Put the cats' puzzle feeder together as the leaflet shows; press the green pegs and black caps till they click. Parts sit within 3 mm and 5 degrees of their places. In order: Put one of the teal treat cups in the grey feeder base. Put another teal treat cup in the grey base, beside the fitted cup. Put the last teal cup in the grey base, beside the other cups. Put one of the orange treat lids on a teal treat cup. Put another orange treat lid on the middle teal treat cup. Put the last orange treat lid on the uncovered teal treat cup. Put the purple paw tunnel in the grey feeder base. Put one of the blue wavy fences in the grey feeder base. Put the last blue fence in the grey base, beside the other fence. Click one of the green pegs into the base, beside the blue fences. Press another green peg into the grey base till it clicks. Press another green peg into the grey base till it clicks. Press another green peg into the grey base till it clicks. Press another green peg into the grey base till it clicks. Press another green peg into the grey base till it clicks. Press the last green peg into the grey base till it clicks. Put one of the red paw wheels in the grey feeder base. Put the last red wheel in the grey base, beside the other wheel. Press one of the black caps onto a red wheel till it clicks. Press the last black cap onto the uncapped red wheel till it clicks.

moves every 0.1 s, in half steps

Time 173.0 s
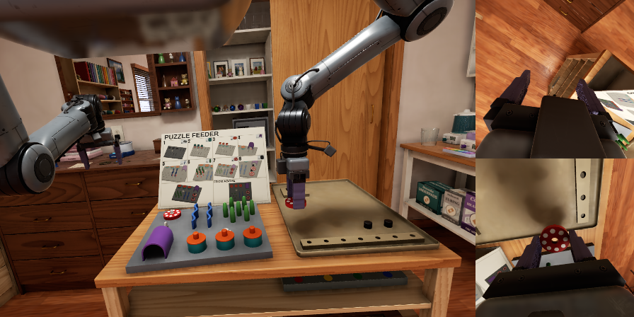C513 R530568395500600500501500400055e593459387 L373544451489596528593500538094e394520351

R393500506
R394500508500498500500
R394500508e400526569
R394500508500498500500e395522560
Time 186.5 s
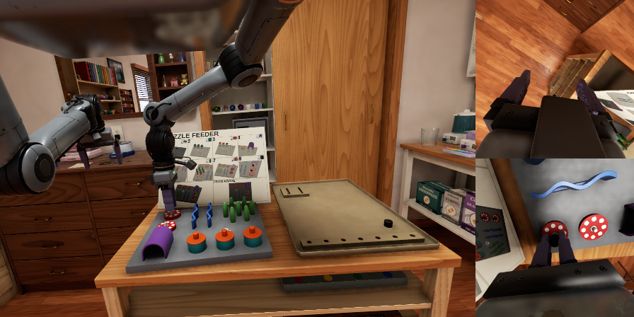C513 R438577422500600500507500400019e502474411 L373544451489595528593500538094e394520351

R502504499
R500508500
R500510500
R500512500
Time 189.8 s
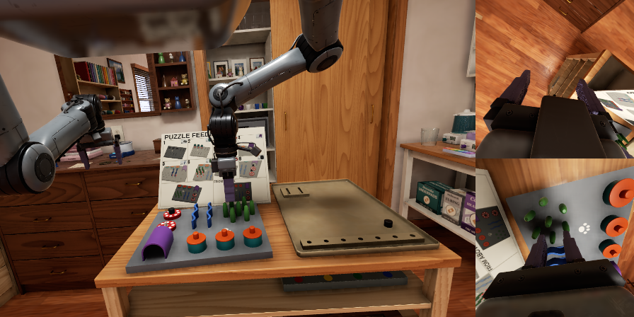C513 R490568412500600500504500400034e554468413 L373544451489595528593499538094e394520351

R603500480e594478466
R603500482500502500500e596478457
R603500482
R603500480
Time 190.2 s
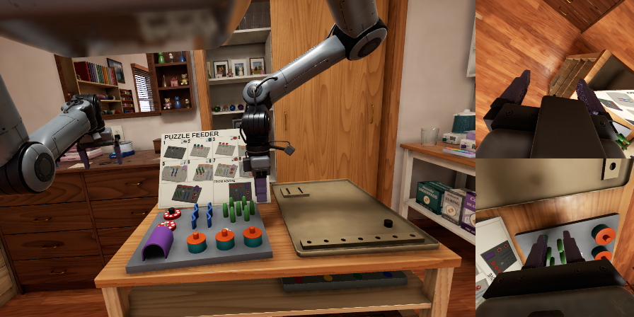C513 R513568408500600500503500400034e575463403 L373544451489595528593499538094e394520351

R603500480
R605500480500502500500
R605500480
R603502480e566466425
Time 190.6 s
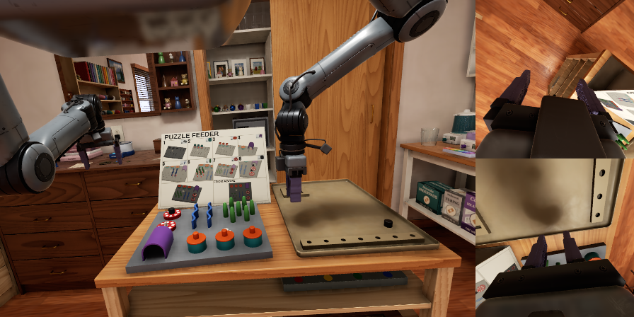C513 R536568403500600500502500400034e593458387 L373544451489595528593499538094e394520351

R603502480
R602500483500502500500
R603500480
R603500480
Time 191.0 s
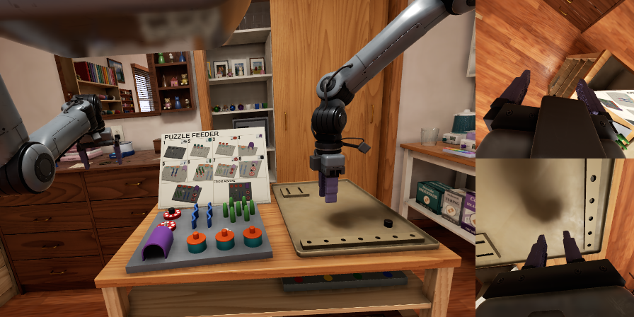C513 R559568399500600500502500400034e605451369 L373544451489595528593499538094e394520351

R605500482500502500500
R603500482
R603500480
R601506481500502500500
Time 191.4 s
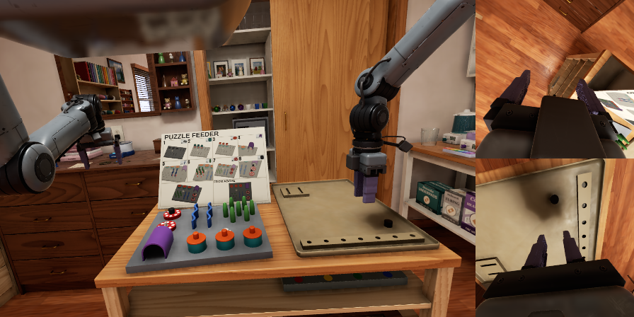C513 R582569395500600500501500400034e610446353 L373544451489595528593499538094e394520351

R597516482
R569536487
R539554492
R516550499
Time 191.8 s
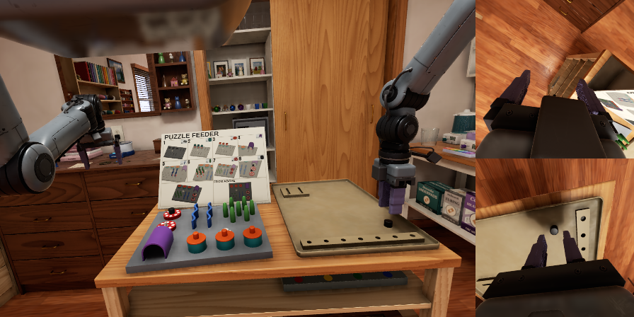C513 R595577392499600500500500400034e611446351 L373544451489595528593500538094e394520351

R504536499
R500518500
hold
hold
hold
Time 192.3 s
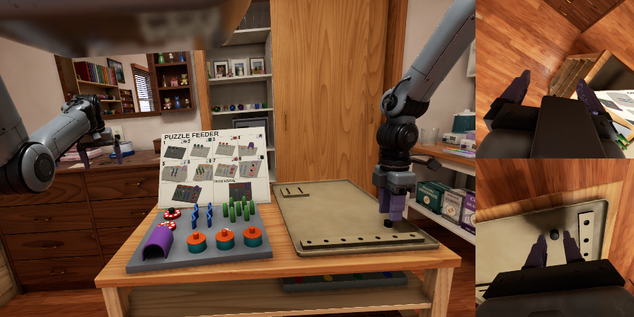C513 R596581392500600500500500400034e610448354 L373544451489595528593500538094e394520351

R498516501
R496530501
R498530501
R500524500
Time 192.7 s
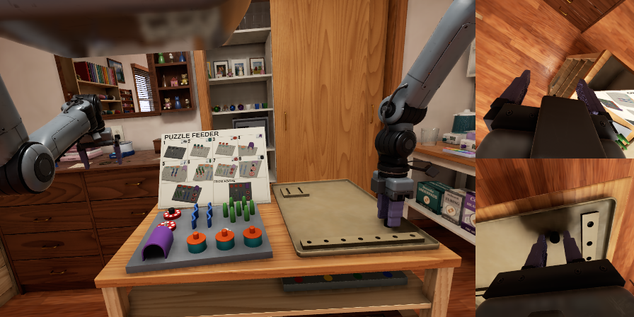C513 R595586393499600500500500400034e609451357 L373544451489595528593500538094e394520351

R502514499
hold
hold
R500500500502500499477
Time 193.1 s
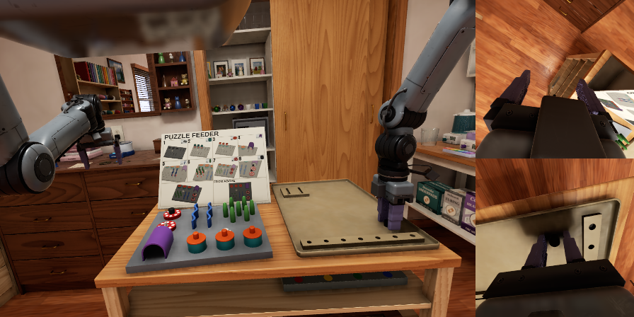C513 R595587393500600500500500400034e608452359 L373544451489595528593500538094e394520351

hold
R500500500
hold
hold
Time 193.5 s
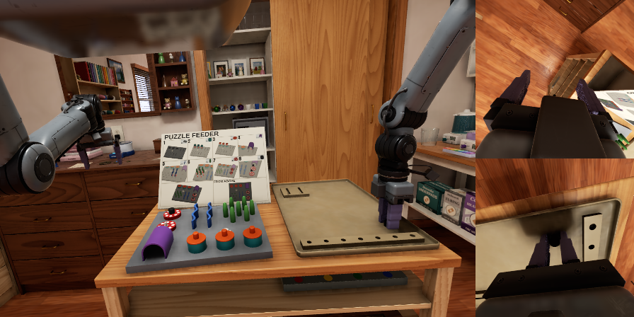C513 R595588393500600500500500400020e608452358 L373544451489595528593500538094e394520351

hold
hold
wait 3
R500482500
R500462500
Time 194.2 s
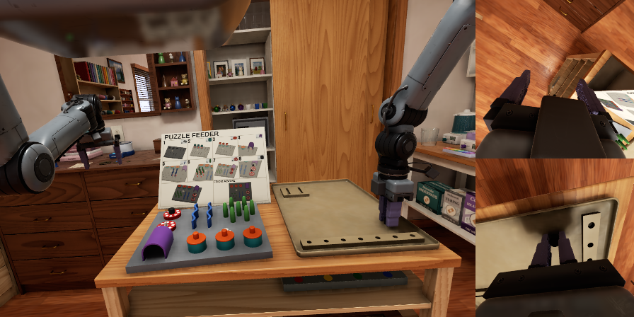C513 R595585393500600501500501400019e609451357 L373544451489595528593500538094e394520351

R500440500
R490426501
R461430502
R430446503
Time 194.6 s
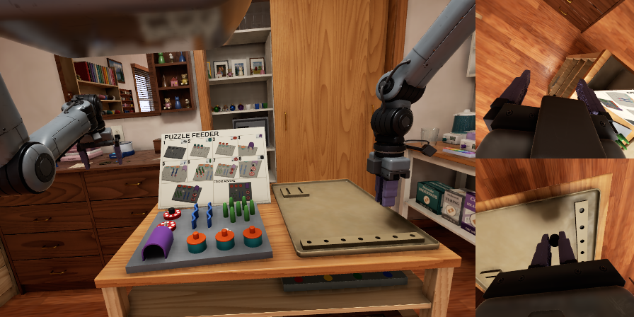C513 R589570393500600501500501400019e611444348 L373544451489595528593499538094e394520351

R408472506
R397492507498498501500
R393500506
R393500506e480522571
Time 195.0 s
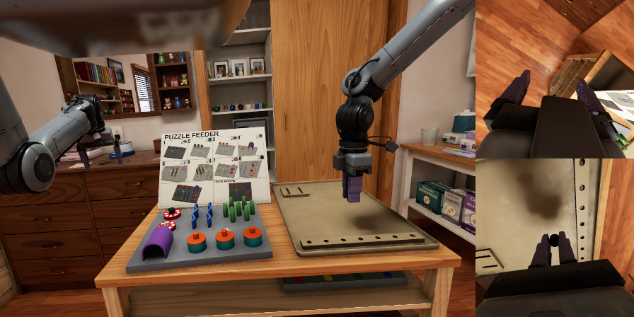C513 R567568394500600500501500400019e610448356 L373544451489595528593500538094e394520351

R393500506500498500500e475522579
R396500510e467528582
R394502504e459536582
R394500504498498501500e451536585
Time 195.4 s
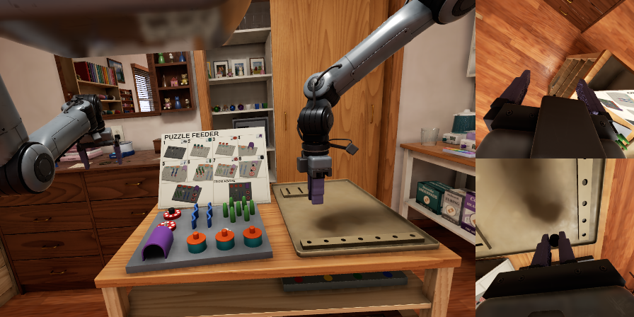C513 R543568396500600500502500400019e603454374 L373544451489595528593500538094e394520351

R395500506e442534588
R394500508
R393500506
R395500506500498500500
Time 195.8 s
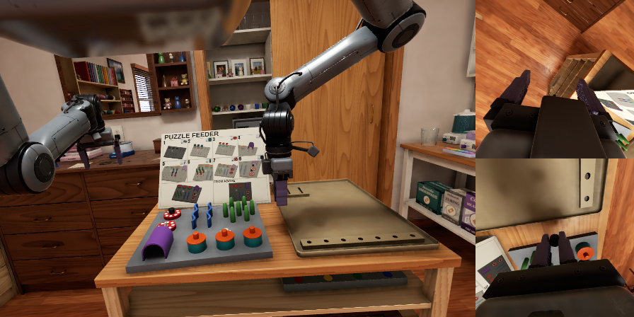C513 R520568397500600500503500400019e588462392 L373544451489595528593500538094e394520351

R395500506
R395500506e400526567
R393500506500498500500
R395500508
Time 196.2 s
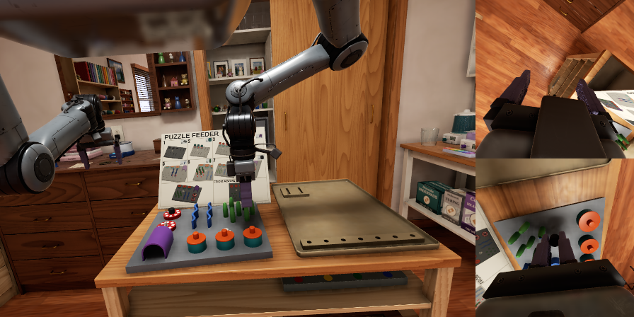C513 R496568399500600500504500400019e566468407 L373544451489595528593500538094e394520351

R395500506
R395500506
R395498506500498500500e388498531
R395498506e383484528
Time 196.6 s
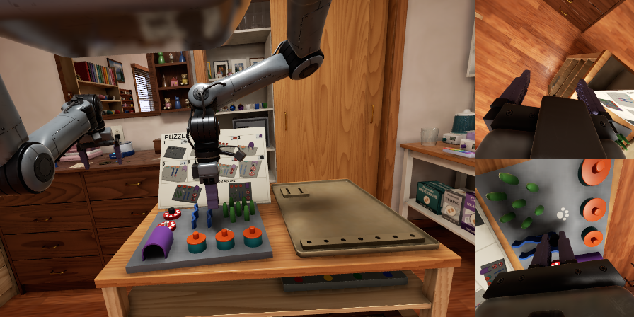C513 R473568400500600500505500400019e542472414 L373544451489595528593500538094e394520351

R395500508e390492516
R395500506501498502500
R395500506
R399504506502498499500
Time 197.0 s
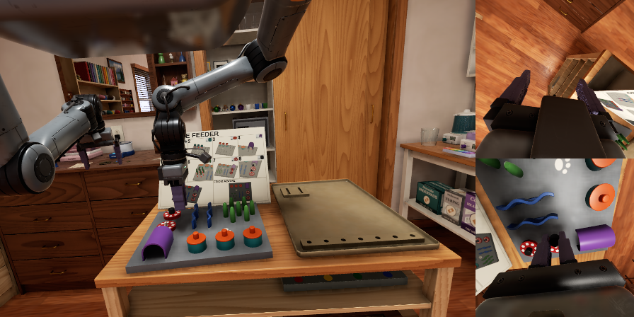C513 R450568401500600500506500400019e519472416 L373544451489595528593500538094e394520351

R420522504
R444540503
R473544502
R492534500
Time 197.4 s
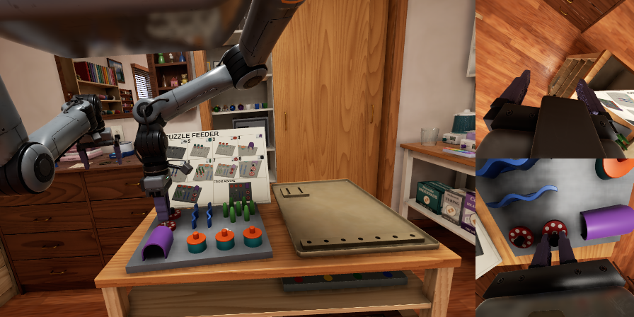C513 R439576402501600500506500400019e505476411 L373544451489595528593500538094e394520351

R500518500
hold
hold
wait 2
R500502500
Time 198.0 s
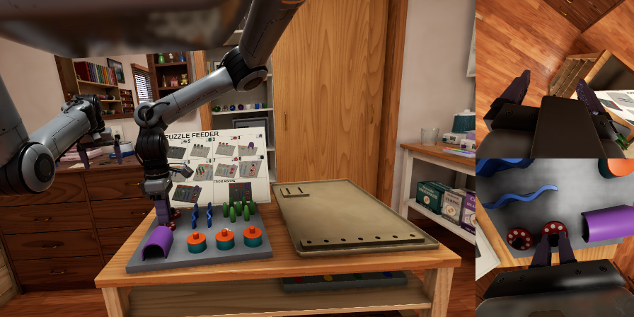C513 R439577402500600500506500400019e505477410 L373544451489595528593500538094e394520351

R500506500
R500508500
R500510500
R500512500
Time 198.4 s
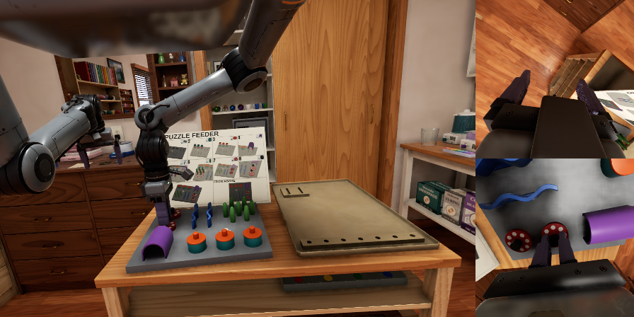C513 R439579402500600500506500400019e505478410 L373544451489595528593500538094e394520351

R500512500
R500510500
R500510500
R500510500
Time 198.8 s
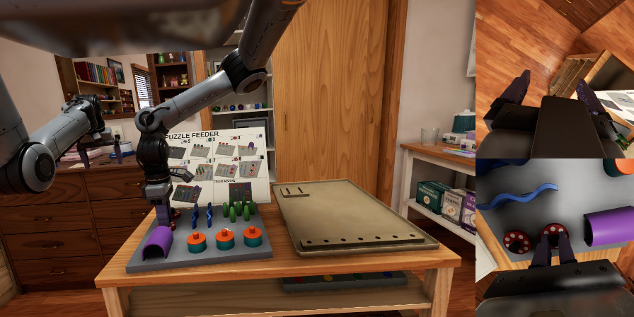C513 R439581402500600500506500400019e504478409 L373544451489595528593499538094e394520351

R500504500
R500502500
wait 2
R500500500498500501510
R500500500498500501508
hold
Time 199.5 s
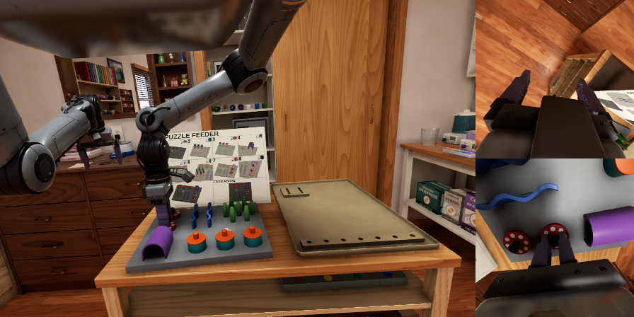C513 R439581402500600500506500400019e505479409 L373544451489595528593500538094e394520351

hold
hold
hold
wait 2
R500484500e500486506
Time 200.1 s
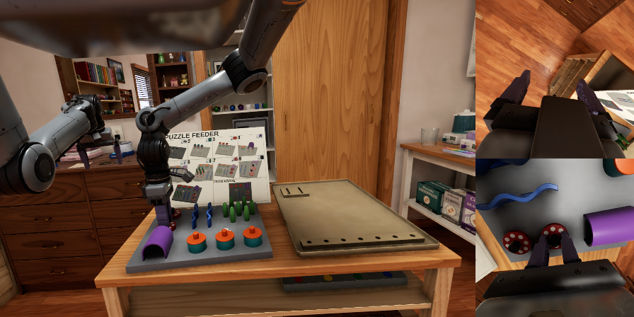C513 R439580402500600500506500400027e505479409 L373544451489595528593500538094e394520351

R500464500
R504440501
R512426498e515450527
R537424497e530432535
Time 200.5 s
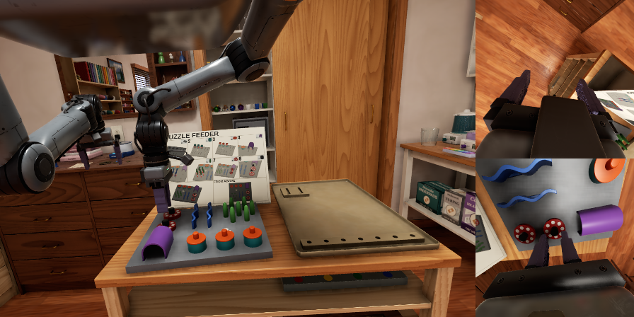C513 R441566402499600500506500400027e507471414 L373544451489595528593499538094e394520351

R565436494e549424537
R589458489e570446528
R600478485499500498540e587476517
R605488486500500500540e595486508
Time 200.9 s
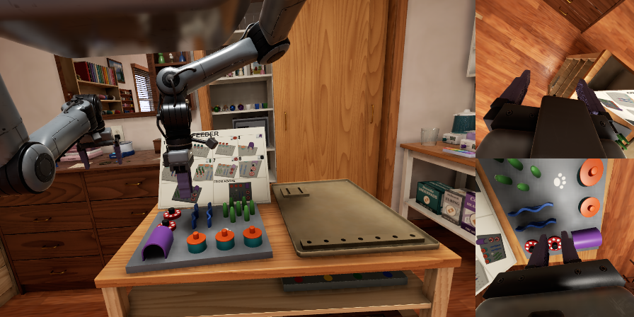C513 R461558399500600500506500400027e522459420 L373544451489595528593499538094e394520351

R605490488500500500540
R605488488497500499536
R603490487
R603490487500500500500
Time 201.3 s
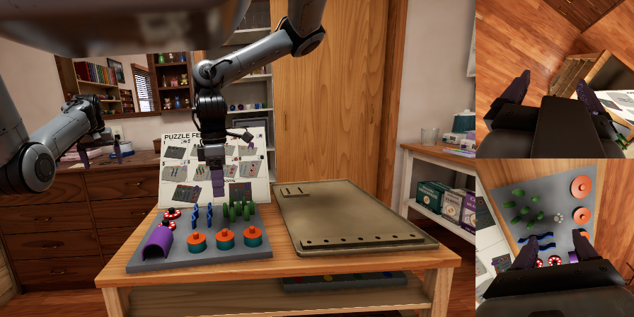C513 R484555396500600500506500400070e544456419 L373544451489595528593499538094e394520351

R603488487e605476473
R605490488e604474463
R603490489e608478451
R603488487e611478438
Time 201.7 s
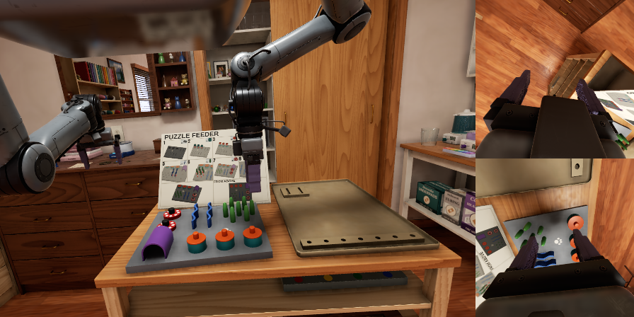C513 R507553394500600500506500400070e569451410 L373544451489595528593499538094e394520351

R603488487e609476426
R603490489
R601490487
R591490488e589494390
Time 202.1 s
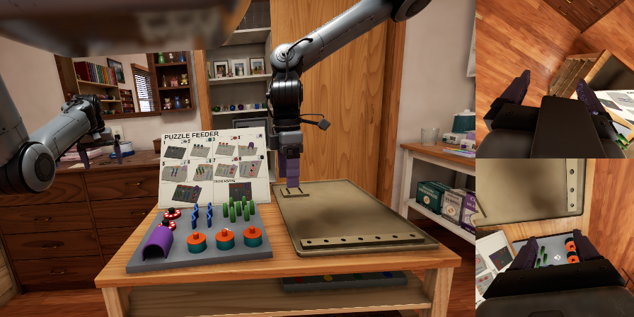C513 R530550391500600500506500400070e593446390 L373544451489595528593499538094e394520351

R577492491e571496398
R556496493e542496426
R537496497
R518498498
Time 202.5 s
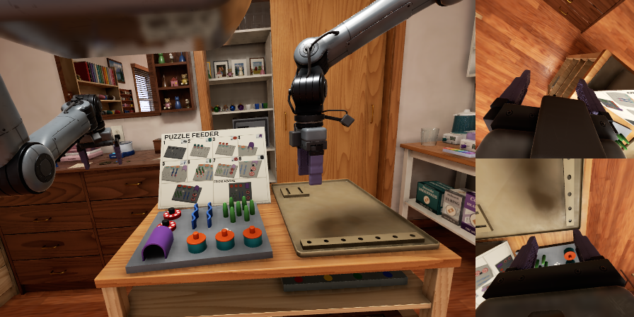C513 R541549389500600500506500400070e604446373 L373544451489595528593499538094e394520351

hold
hold
hold
hold
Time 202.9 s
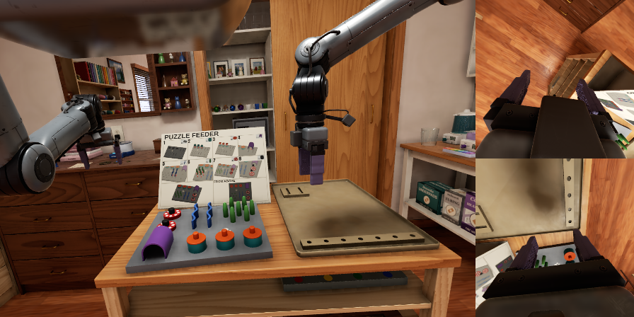C513 R541549389500600500506500400070e604446372 L373544451489595528593500538094e394520351

hold
hold
hold
hold
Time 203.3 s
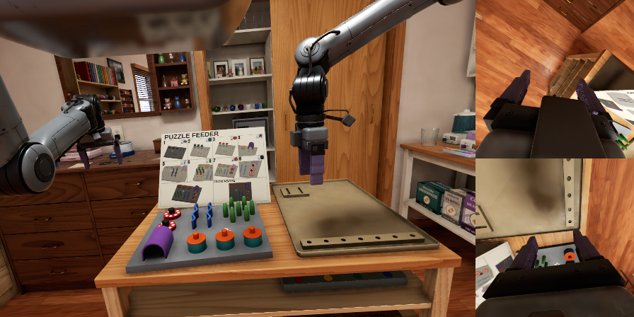C513 R541549389500600500506500400070e604446372 L373544451489595528593500538094e394520351

hold
hold
hold
hold
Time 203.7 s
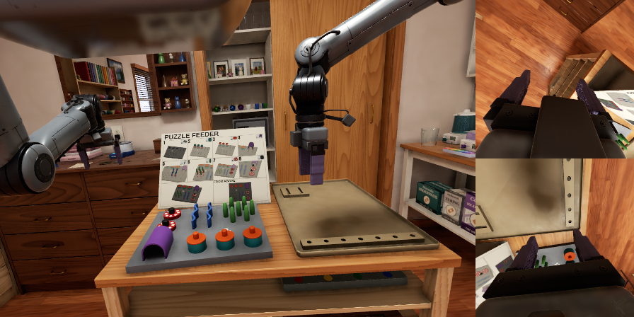C513 R541549389500600500506500400070e604446372 L373544451489595528593500538094e394520351

done
